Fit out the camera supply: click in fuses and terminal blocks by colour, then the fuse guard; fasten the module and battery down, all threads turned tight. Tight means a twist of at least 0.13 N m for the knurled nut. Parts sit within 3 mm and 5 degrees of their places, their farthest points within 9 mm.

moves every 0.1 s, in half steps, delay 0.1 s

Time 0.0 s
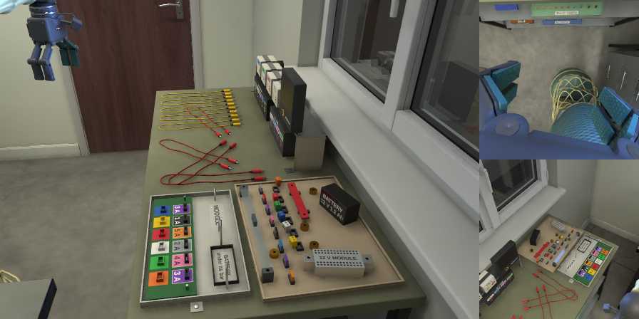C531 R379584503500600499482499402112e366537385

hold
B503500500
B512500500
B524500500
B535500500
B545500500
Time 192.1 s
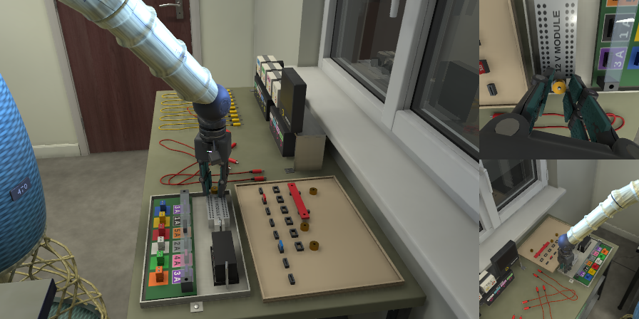C531 R484642453499600500402499519026e425500391

R500498500500496500500
R498498500500464500500e517512469
R498500500500424500500
R500502498500400500500e540534426
R502500498500392500500
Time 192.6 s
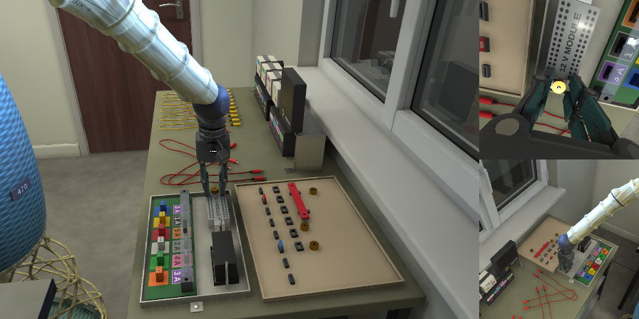C531 R484642453499600500402499481026e428502385

R500500500500390500500e544546425
R500500500502390500500
R500502500502390500500e539552434
R500500500500390500500
R500500500500390500500e533556445
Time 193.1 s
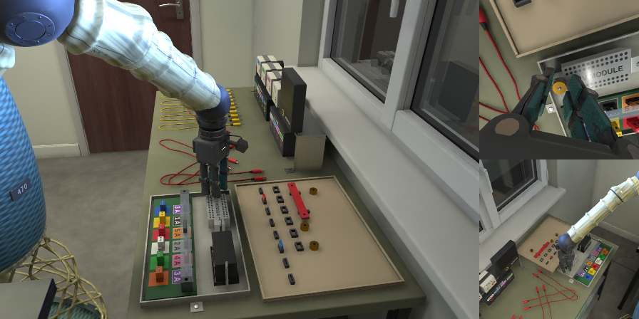C531 R484642453499600500467500406026e439515366

R500500500500390500500e531558448
R498502498500390500500e528556454
R498500500500390500500
R498500500500390500500e524552463
R500502500500390500500
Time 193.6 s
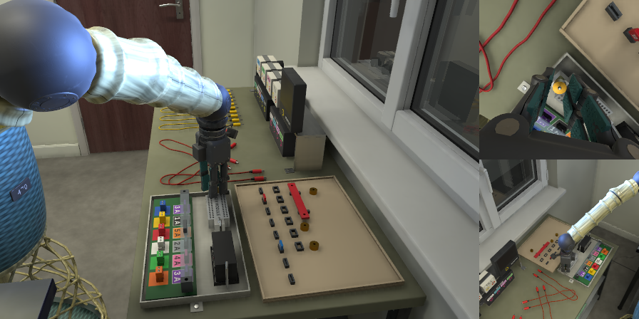C531 R484642453499600500564501423026e447529353

R500502498500390500500e519550470
R500500500502392500500
R498500502502394500500e516546477
R500500500500396498500e515542479
R500502500500396498500
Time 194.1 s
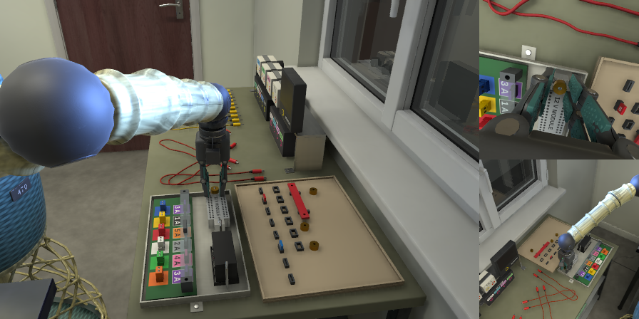C531 R484642453499600500599501514026e452542345

R500500502500394500500e513542483
R500500502500394500500
R500502500500396500500e510536486
R498500500500396500500
R500500500500394500500e508534488
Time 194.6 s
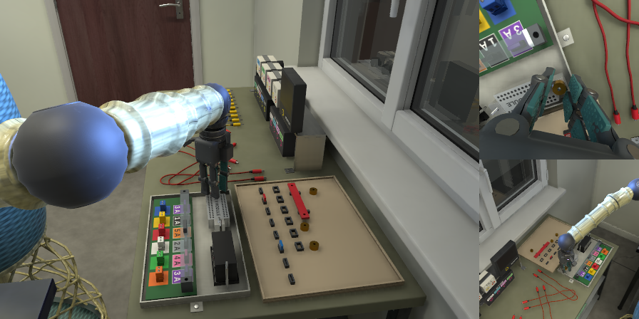C531 R484642453499600500543501590026e455552341

R500500500502394500500e508536488
R500500500502394500500e506532489
R500500500500394500500e507530493
R500500502500396500500e507530495
R500500502500410500500
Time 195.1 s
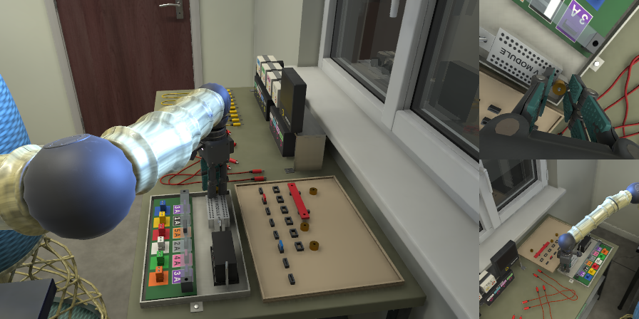C531 R484642453499600500448500585026e457561338

R500500500500448500500e504516497
R498498500500482500500
R500500500
R500500500500500500474
hold
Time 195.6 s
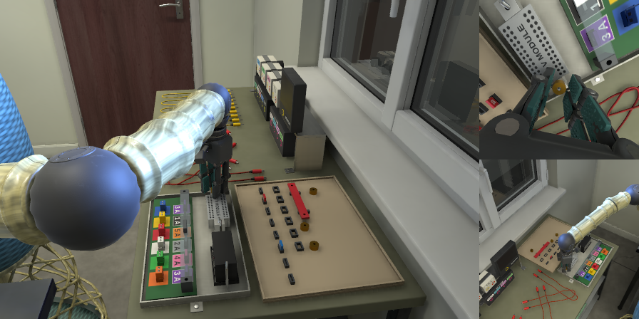C531 R484642453499600500423499563026e458565338

hold
hold
R500500500500508500500
R500500500500528500500
R500500500500552500500e496486503
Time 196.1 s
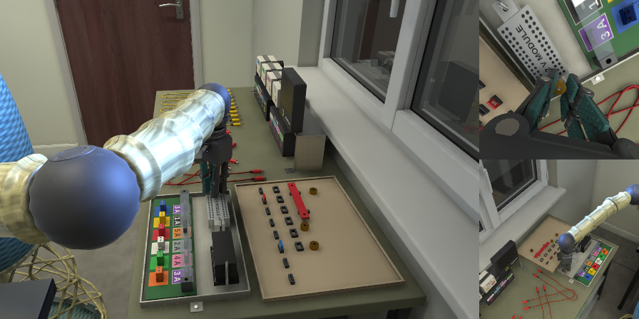C531 R484642453499600500426499567016e458564338

R500500500500576500500e497484505
R500500500500590500500
R500500500498596500500e495474507
R498500500498600500500
R498500500498600500500e494470509
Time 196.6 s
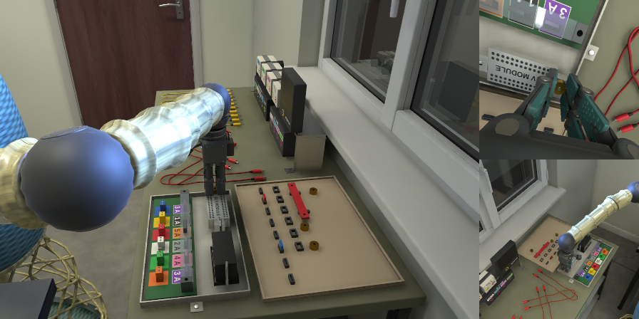C531 R484642453499600500494500600016e457559339

R498500500498598500500
R498500498498598500500e492470510
R498500498500600500500
R498500498500600500500e490466512
R498500498498600502500
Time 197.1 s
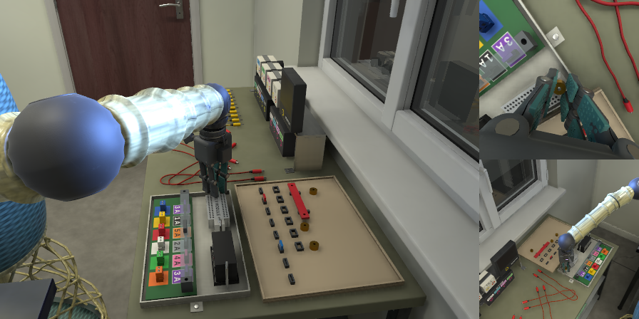C531 R484642453499600501576500565016e454550341

R498500498498602502500e491464516
R498500498498596500500
R498500498498580500500e490470514
R498500498500558502500
R498500498500532502500
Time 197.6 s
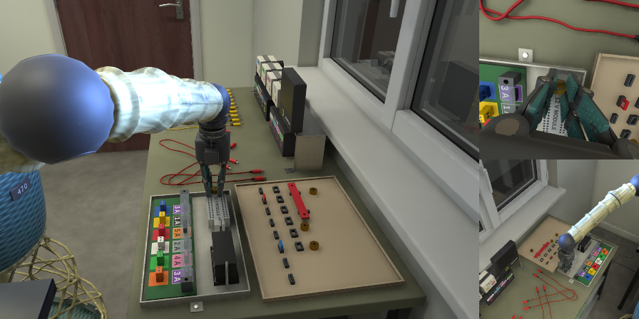C531 R484642453499600500600501492016e452541345

hold
R498500498498508500500
hold
hold
R498500498500506500511
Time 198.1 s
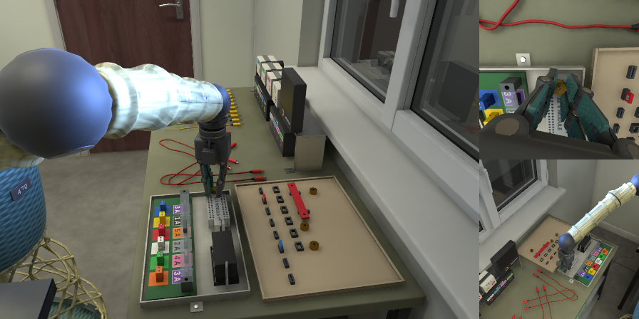C531 R484642453499600500599501484016e451540346

hold
hold
hold
R502492500
R500472502
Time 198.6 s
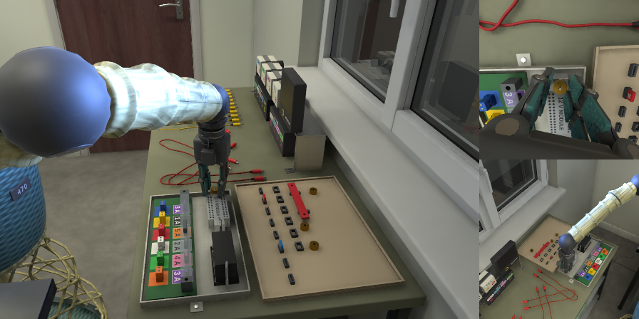C531 R484642452499600500598501482027e451540346

R509454503500498502500e491486495
R535442504500494500500e496494501
R566446505498492500506e504502509
R589464511500488500500e516518524
R602488512500486500509e524532532
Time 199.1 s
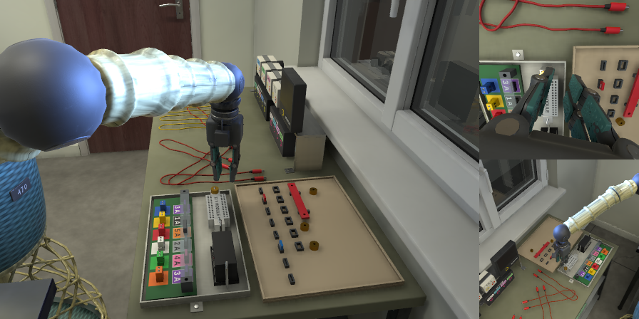C531 R494630453499600500599501486027e450538346

R606500514500484500500e527540540
R608502513500484498510e526540546
R608500513500486498500e525540550
R608500513500486498500e524542555
R608502513500484498503e523544561
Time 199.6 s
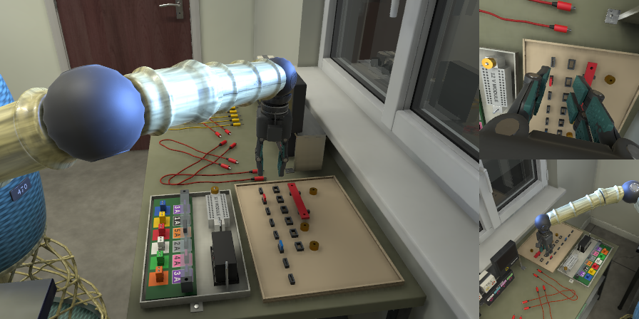C531 R523629457498600500600502500039e457548357

R606508514500484498505e522548567
R602522512500486498500e521554571
R585538511500488498500e518558566
R550548505
R519544503
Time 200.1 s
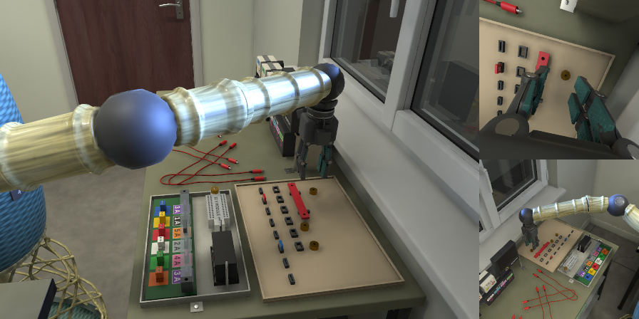C531 R549634460497600500599503512044e463562376

R504524501
hold
R500502500500498498500
hold
hold
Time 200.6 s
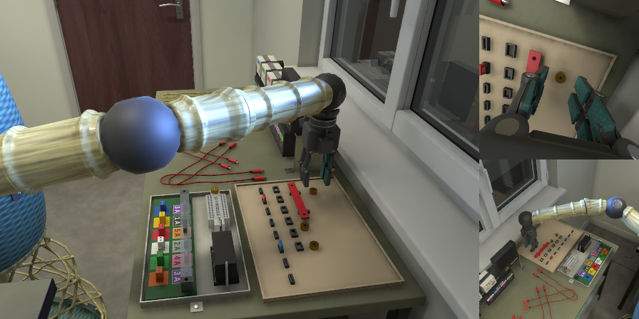C531 R550639460499600500599501513044e464566378

R498500502500500500484
hold
hold
hold
R500504500
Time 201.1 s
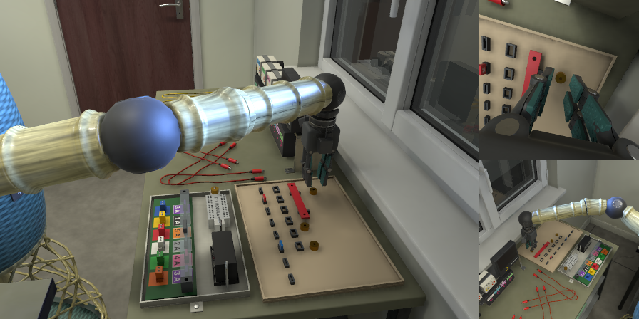C531 R550639460499600500599501513028e464565378

R503520504
R503532506
R501534504
R500528500
R500520500
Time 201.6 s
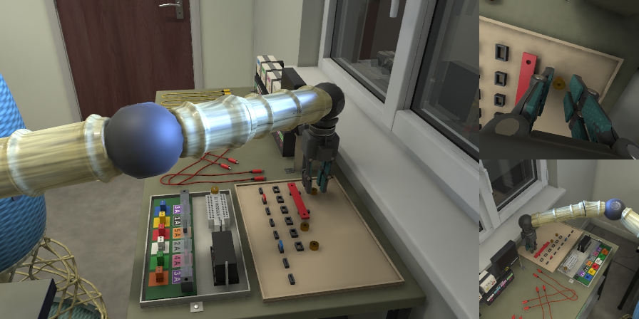C531 R550645460498600500599502513028e465568379

R500514502e501514496
R500508500
R500504500
R498502500500500500472
hold
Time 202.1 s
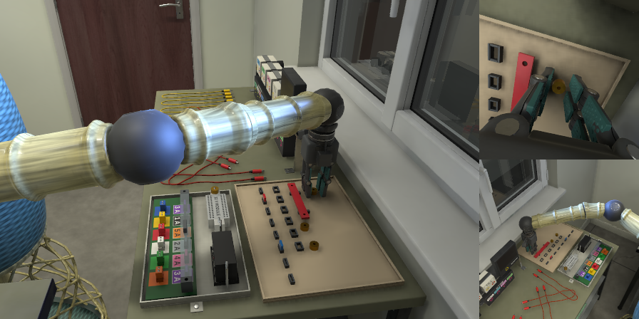C531 R550648460499600500599501513028e465571378

hold
R500498500
hold
hold
R500478500
R498452500
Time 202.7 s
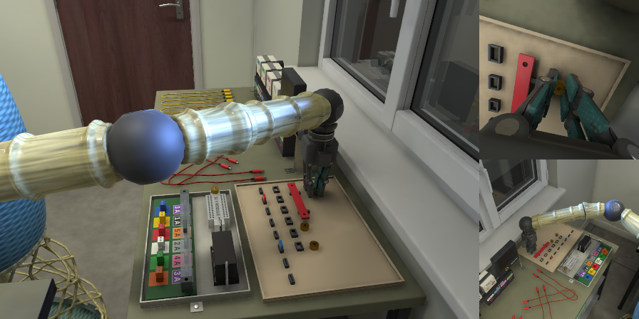C531 R550648460499600500599501513016e465571378

R491424495500494500500
R479414487500480500500e489454472
R454432470500450500500e486458431
R427462454500424500500e485464401
R413484444500410502500e482478389
